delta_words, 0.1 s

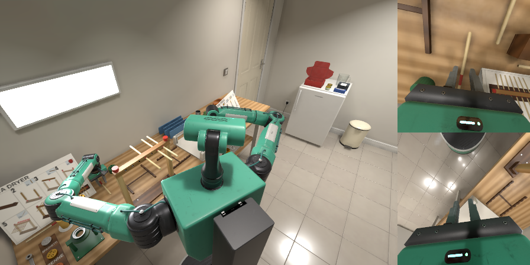R 67 734 917, 0 100 0, -99 0 -16, 22. L -660 965 779, 0 100 0, -66 0 -75, 29. Base. Camera 1865, -1 59 81, 100 2 0

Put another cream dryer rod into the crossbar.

R right 0 L down 2 tipaway 0
